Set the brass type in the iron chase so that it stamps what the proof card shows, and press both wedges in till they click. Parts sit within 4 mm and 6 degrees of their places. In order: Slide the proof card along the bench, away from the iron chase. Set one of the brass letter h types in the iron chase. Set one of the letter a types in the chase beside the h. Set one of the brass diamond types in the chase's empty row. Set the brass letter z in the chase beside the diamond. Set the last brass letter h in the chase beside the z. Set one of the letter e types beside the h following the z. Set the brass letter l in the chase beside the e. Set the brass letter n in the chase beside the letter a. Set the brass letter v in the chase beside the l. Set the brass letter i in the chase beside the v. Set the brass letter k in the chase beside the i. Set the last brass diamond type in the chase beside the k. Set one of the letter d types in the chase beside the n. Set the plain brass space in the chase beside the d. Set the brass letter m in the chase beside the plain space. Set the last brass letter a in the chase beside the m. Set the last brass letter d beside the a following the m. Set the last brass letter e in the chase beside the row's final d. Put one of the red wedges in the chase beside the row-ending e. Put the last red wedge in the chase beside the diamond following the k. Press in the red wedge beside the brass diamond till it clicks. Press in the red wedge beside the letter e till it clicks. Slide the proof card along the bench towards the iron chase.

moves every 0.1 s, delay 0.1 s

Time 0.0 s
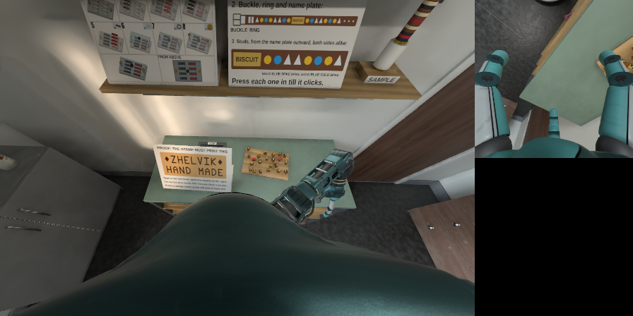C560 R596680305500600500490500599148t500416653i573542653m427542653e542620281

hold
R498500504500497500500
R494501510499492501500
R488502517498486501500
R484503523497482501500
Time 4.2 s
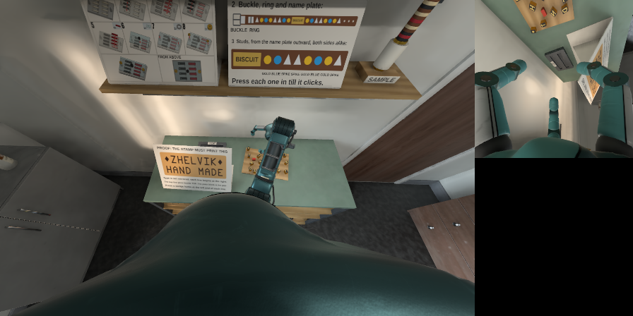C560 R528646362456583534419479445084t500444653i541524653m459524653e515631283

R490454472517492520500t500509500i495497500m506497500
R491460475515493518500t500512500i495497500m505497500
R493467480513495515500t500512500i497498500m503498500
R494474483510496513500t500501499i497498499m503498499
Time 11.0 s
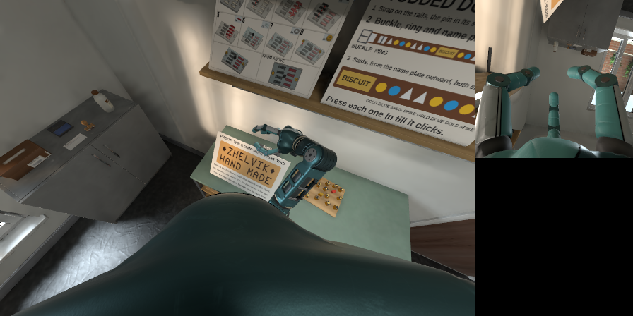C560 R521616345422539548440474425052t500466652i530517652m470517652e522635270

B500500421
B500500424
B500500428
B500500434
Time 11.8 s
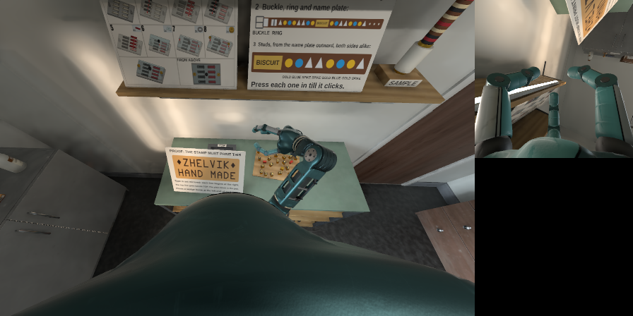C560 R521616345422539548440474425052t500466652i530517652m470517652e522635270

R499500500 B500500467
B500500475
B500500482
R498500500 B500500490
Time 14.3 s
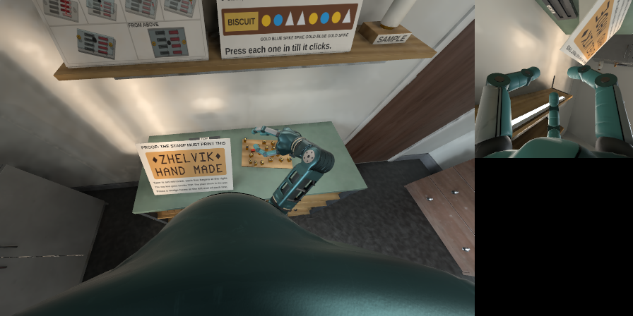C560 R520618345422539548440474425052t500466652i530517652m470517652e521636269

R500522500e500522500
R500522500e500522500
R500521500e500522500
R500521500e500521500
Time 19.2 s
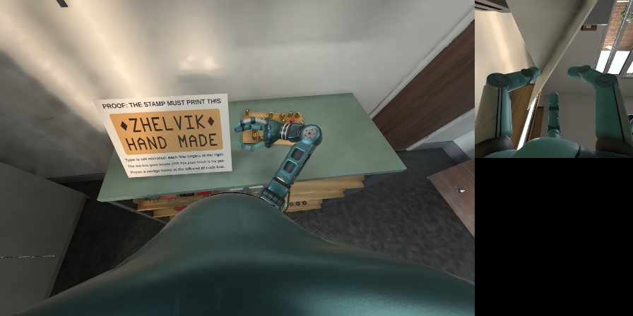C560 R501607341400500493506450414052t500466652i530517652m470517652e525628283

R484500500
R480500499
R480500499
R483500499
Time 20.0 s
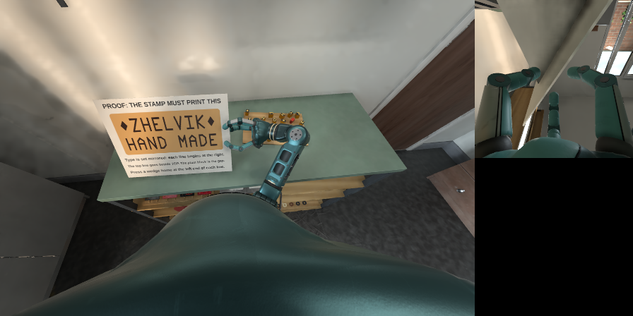C560 R490607341400500493506450414049t500467652i528516652m472516652e519631281

Rt500504500i496498500m504498500
R500501501i496498500m504498500
Rt500504500i496498500m504498500
Rt500504500i496498500m504498500
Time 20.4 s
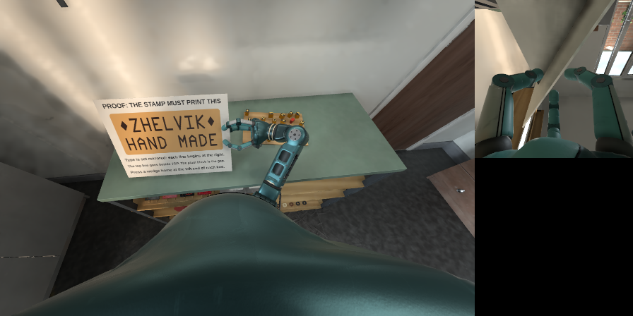C560 R489607341400500493506450414039t500472652i524514652m476514652e519631281

Ri496498500m504498500
R500500501t500504501i496498500m504498500
Rt500504501i496497500m504497500
Rt500504500i496497500m504497500
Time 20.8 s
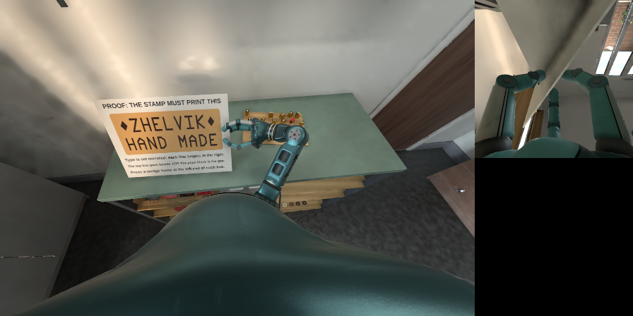C560 R489608341400500493506450414029t500476652i520511652m480511652e519631281

Rt500506500i496497500m504497500
Rt500506500i496497500m504497500
R500501501t500505500i495497500m505497500
Rt500505500i495497500m505497500
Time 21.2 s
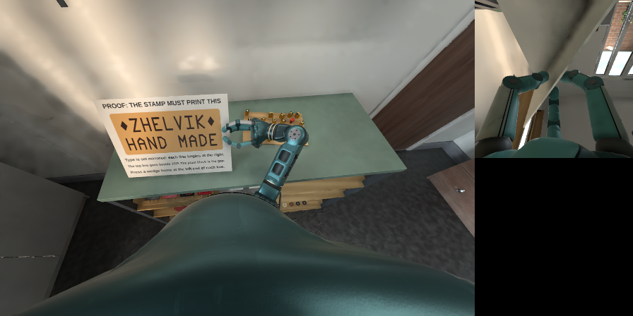C560 R489608341400500493506450414018t500483653i515509653m485509653e519631281

Rt500505500i495497500m505497500
Rt500505500i500500499m505497500
Rt500505500m506497500
R500501501t500501499m506497499
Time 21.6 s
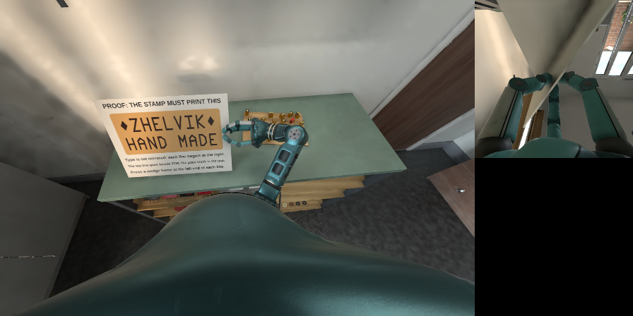C560 R489608342400500493506450414008t500488653i511506653m489506653e519631281

Rt500502499i498499500m503498498
R499501501t500510494i488493494m513492491
Rt500518490i479488487m522487483
Rt500522487i475486482m528484478
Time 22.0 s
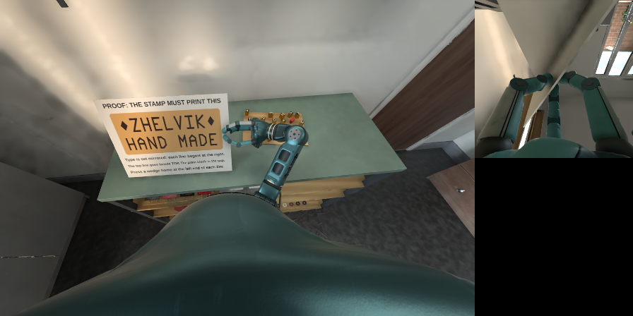C560 R489608342400500493506450414005t500490653i510506652m491505653e519631281

Rt500522487i479488484m525485480
Ri480489486m523486482
R500501501500501500500t500521487m523486482
R499501501m522486482
R496501501m522486483
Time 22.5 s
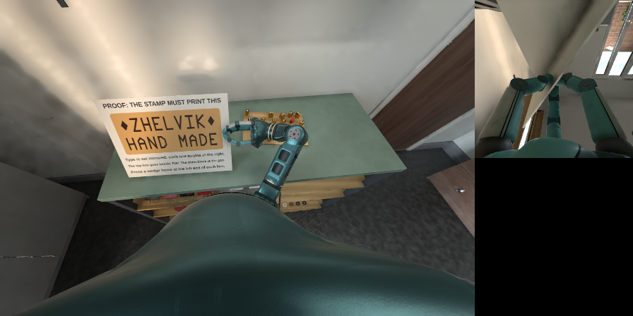C560 R489608342400500493506450413000t500490652i507504650m494504651e519631281

R493501501i481488486m522486483
R489501500t500522487i482488486m522485483
R487501499i482488486m522485483
R484501499i482488486m521485483
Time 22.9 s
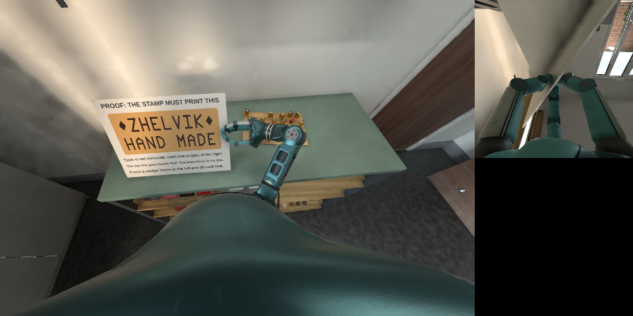C560 R487608342400500494505450413000t500490652i506504650m494504651e517632281

R482501499i482488486m521485483
R480501498i482488486m521485483
R479501498i482488486m521484483
R477501498t500522486i482487486m520484483
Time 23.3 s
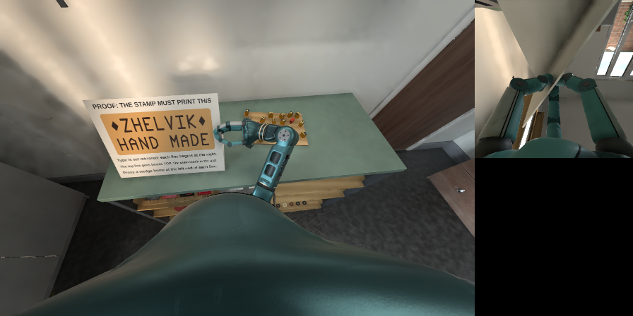C560 R480608342400500494505450413000t500490652i506504650m494503652e514633279

R476501498i482487486m520484483
R475501498i482487486m520484483
R475501498i482487486m520484483
R474501498i483487486m520483483
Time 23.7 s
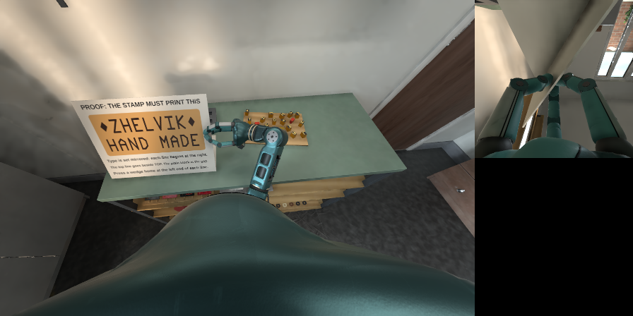C560 R471608341400500494505450413000t500490652i506504650m494504652e510635278

R474501498i483487486m519483483
R474501498i483487486m519483483
R474501498i483486486m519483484
R475501498i483486486m519483484
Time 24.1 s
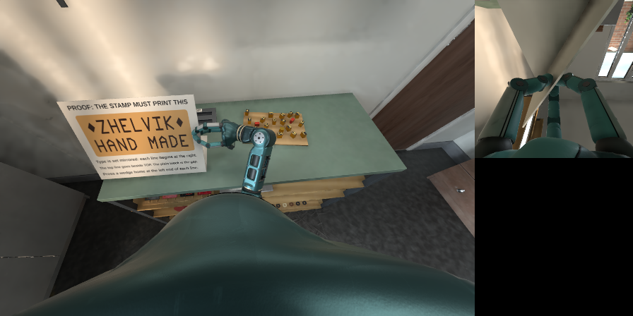C560 R461608340400500494505450413000t500490652i506504650m494504652e505636276

R476501498t499523486i483486486m519483484
R477501498t499523486i483486487m519483484
R478501498t499523486i483486487m518482484
R480501498t499523486i484486487m518482484
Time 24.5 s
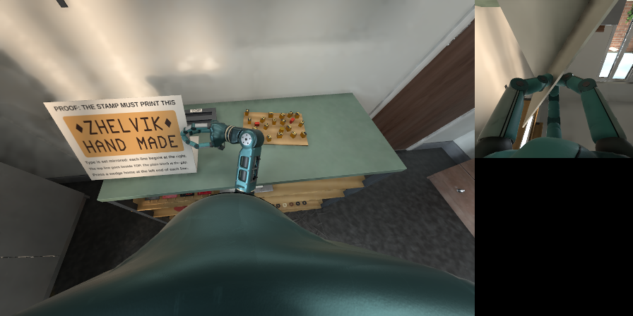C560 R451608340400500494505450413000t500490652i506504650m494504652e502637275

R482501498t499523485i484486486m518482484
R484501499t499523485i484486486m518482484
R485501499t499523485i484486486m518482484
R488501499t499523485i484486487m518482484
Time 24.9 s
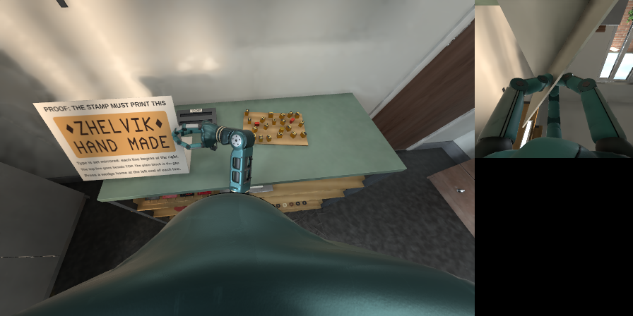C560 R444608339400500494505450413000t500490652i506504650m494504652e499637274

R491501499t499523485i484486487m518482484
R493501500t499523485i485486487m517482484
R495501500t499523485i485486487m517482484
Rt499523485i485486487m517482484
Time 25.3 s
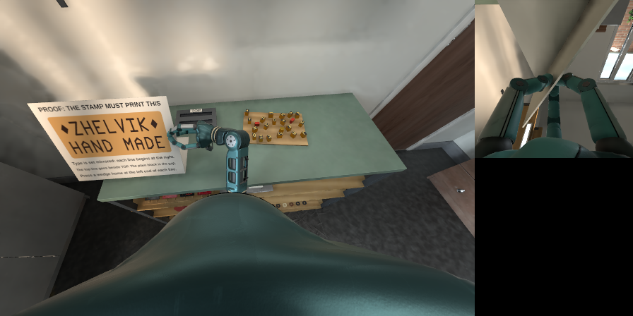C560 R440608339400500494505450413000t500490652i506504650m494504652e498637273

Rt499523485i485486487m517482484
Rt499523485i485486488m517481485
Rt499523485i485486488m517481485
Rt499518489i488490491m513486489
Rt500506497i496496497m505495497
Rt500499500i501500500m499500500
Rt500499500
Rt500499500i501501500m499501500
Rt500498500i502501500m498501500
Rt500495499i506503500m493504499
Rt500488499i514508501m487508499
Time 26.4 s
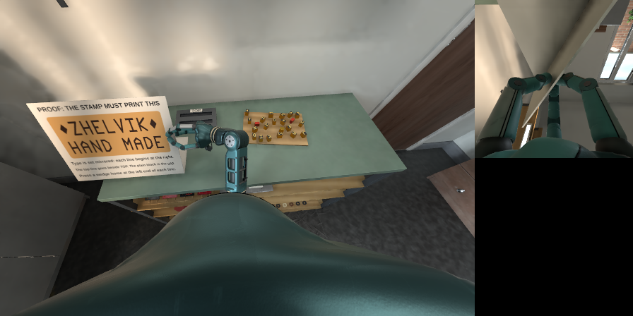C560 R440608339400500494505450413005t500487653i508505650m492505652e498637273

Rt500490500i516509502m485509500
Rt500494501i509505502m492505501
Rt500498500
R504500500t500499500
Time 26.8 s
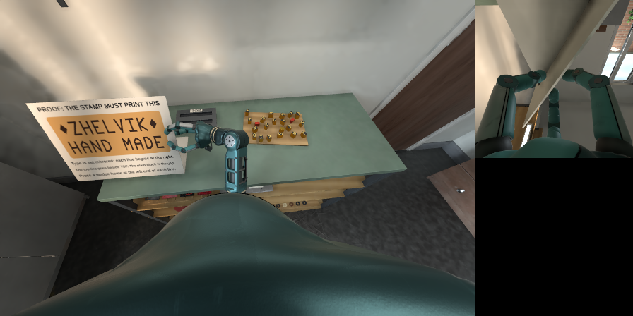C560 R440608339400500494505450414033t500476652i522513652m478512652e498637273

R508500501
R514500501
R518500501
R522500502
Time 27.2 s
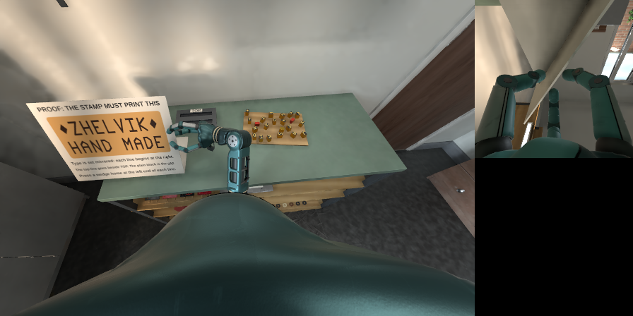C560 R443608339400500494505450414033t500476652i522512652m479512652e499637273

R521500502
R513499501
R505500500
hold
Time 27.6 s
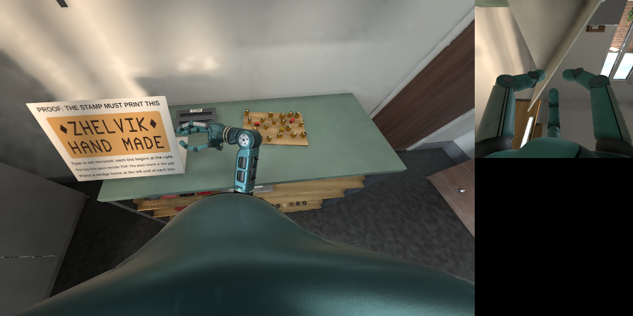C560 R451608339400500494505450413033t500476652i522512652m479512652e501637274

hold
R503501501502500497500
R508503503505501493500
R513505505508502489500
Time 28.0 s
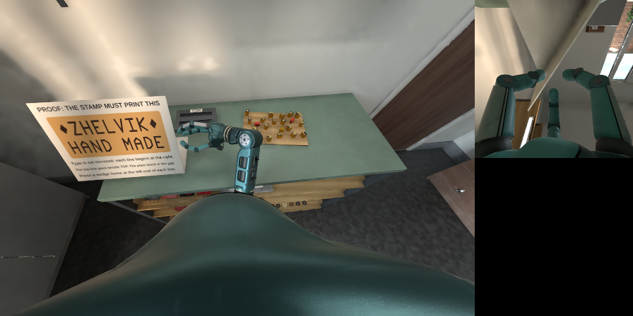C560 R452608340400502494505451413033t500476652i522512652m479512652e502637275

R518507506510502485500
R527509509512503480500
R536512511513505477500
R545514514510507476500
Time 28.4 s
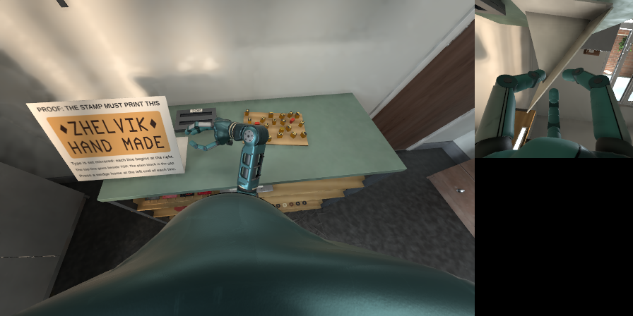C560 R460612342403524499492464407033t500476652i522512652m479512652e504635278

R552515516507509477500
R556514518502511482500
R556514520497513488500
R555512524492514492500
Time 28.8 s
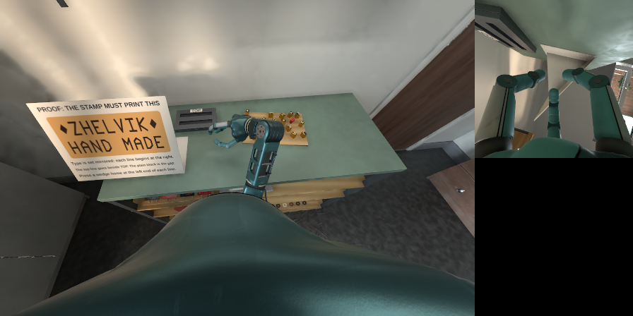C560 R481619349416552514471479407032t500476652i522512652m479512652e510633282

R553510528489515494500
R550507535484515494500
R546506540480515492500
R540504544477516489500
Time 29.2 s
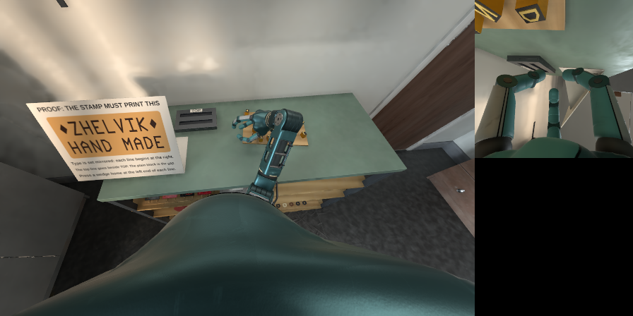C560 R504624361425563521451469419032t500475652i522512652m479512652e518626290

R533502545476518487500
R527500543477519484500
R524500539479520482500
R519500532483518480500
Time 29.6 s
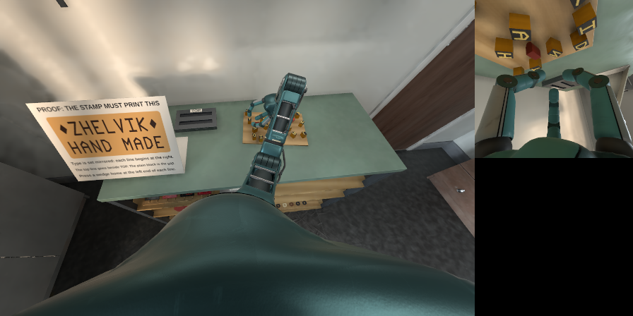C560 R520625379441580513428456447033t500475652i522512652m479512652e521607310

R516500525487515480500
R512502518491511482500
R508505513494507486500
R504509507497504492500
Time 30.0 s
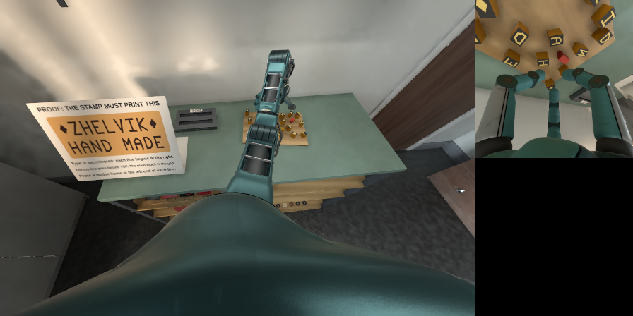C560 R529626389466594505409468473033t500475652i522512652m479512652e517590322

R501511503
R499509500500500499500
hold
hold
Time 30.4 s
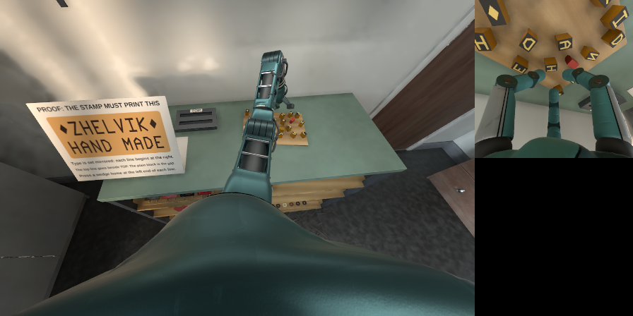C560 R530630391473596503406474477033t500475652i522512652m479512652e515588323

hold
R500504500
R501508501500499499500
R500510500
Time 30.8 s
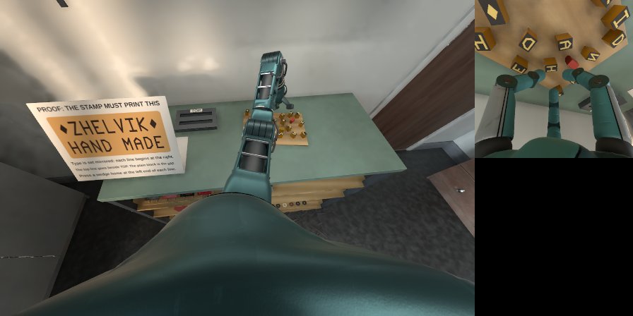C560 R530631391473596503406474477033t500475652i522512652m479512652e515588323

R500510500
R500509500
R500508500t500503500i498499500m502499500
R500506500t500505500i496498500m504498500
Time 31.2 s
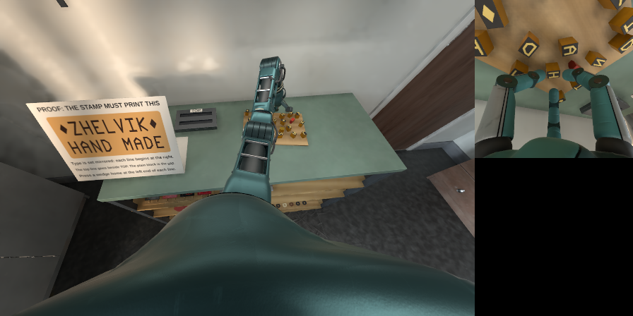C560 R530635391474596503406475476033t500475652i522512652m479512652e514590322

Ri496498500
R500501500t500505500i496497500m504498500
Rt500502499i497498499m502499499
Rt500506497i492495496m506496497
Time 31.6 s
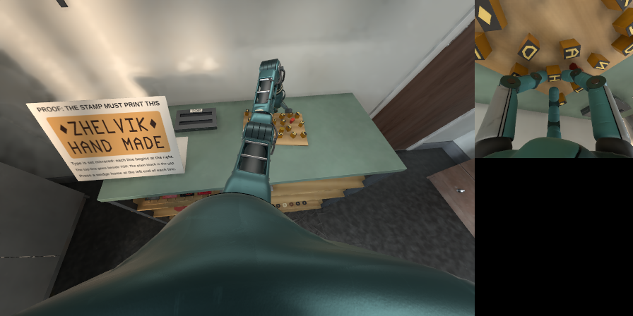C560 R530636391474596503406475476025t500480653i519511653m482510652e514590322

Rt500509495i487493493m511494494
Rt500510495i487492493m511494494
Rt500511496
R500499500
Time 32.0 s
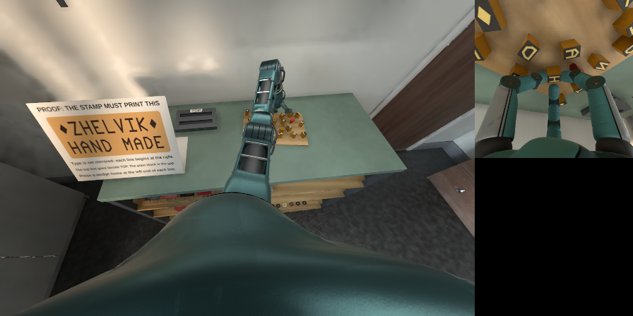C560 R530636391474596503406475476016t500481652i517510652m492505648e514590322

R500497500t500510496m501499500
R500493500i487492494
R500486500
R499479500
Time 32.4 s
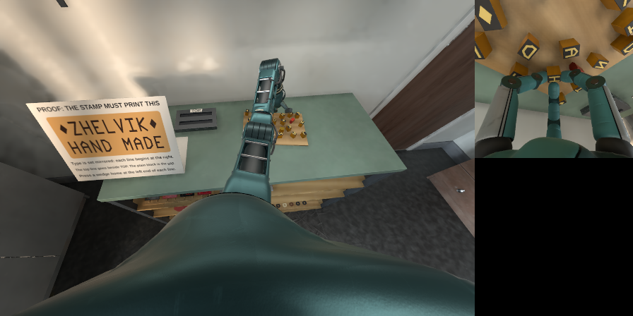C560 R530635391474596503406475476013t500481652i517510652m495503646e514590322

R492474500500497500500
R482474500499493500500
R465481500498487501500
R452489500497482501500
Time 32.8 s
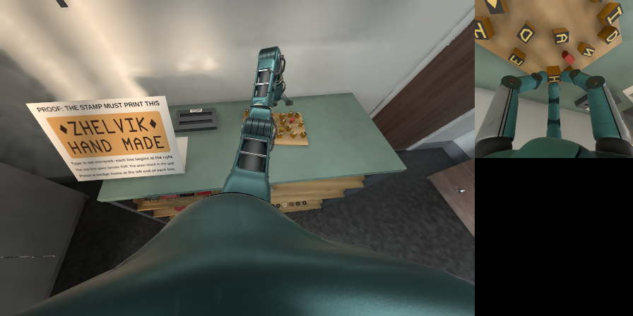C560 R526626391474596501407475472013t500481652i517510652m495503646e513587324

R443494499497479501500
R442495498498478501500
R441497497499477501500
R442498496500478501500
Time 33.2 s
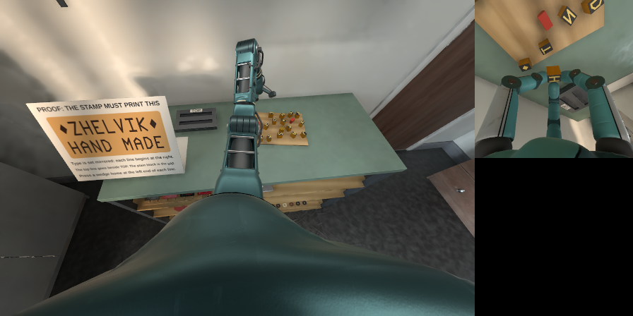C560 R504622390474596490419473448013t500481652i517510652m495503646e502586325

R442499496501478501500
R443500495502478501500
R447502495502479501500
R454504494502482501500
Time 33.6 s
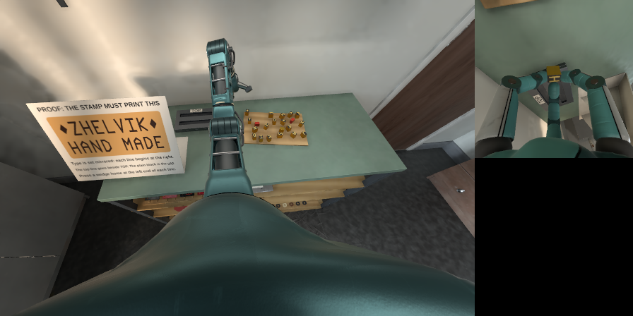C560 R480622389478596483441473424013t500481652i517510652m495503646e489588325

R465508495502486501500
R475511496501490501500
R486512498501495501500
R496512499
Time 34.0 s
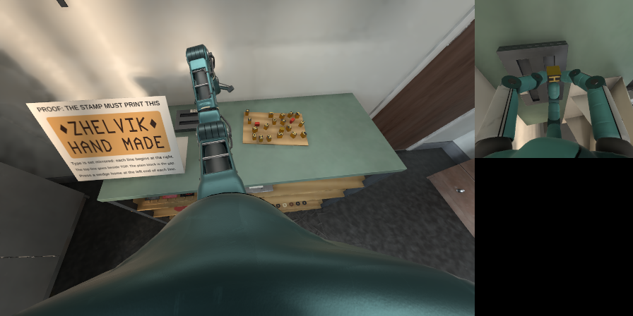C560 R464625387481596481459474413013t500481652i517510652m495503646e481590323

R500507500
hold
hold
R500500500
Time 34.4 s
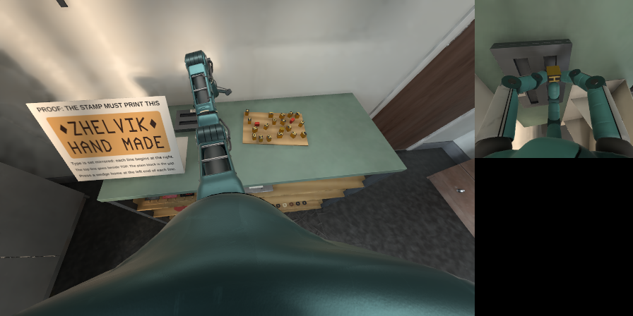C560 R463628387481596481460475412013t500481652i517510652m495503646e480592322

hold
R503500500502500500500
R505500500504500499500
R504504500
R501508500
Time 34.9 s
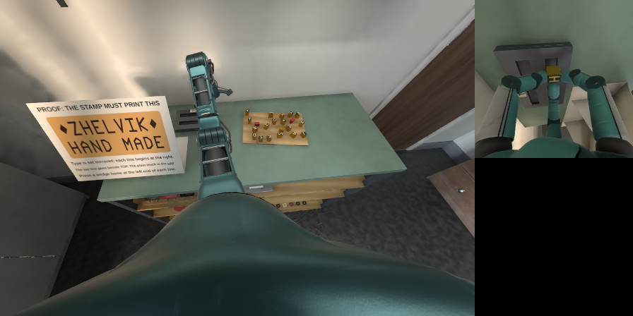C560 R464628387481597485460478411013t500481652i517510652m495503646e481594321

R500510500
R500510500
R501508500
R502506500
